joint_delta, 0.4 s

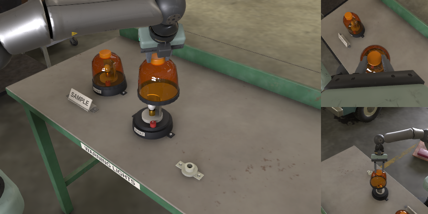R joints 64 31 43 69 13 81 -81, 558 -252 262, 34 44 -83, 79 -61 0, 41. Torso joints 448. Camera -7 -753 662, 60 52 -61, 65 -76 -2

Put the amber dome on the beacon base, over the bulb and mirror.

R517508513586500461416490
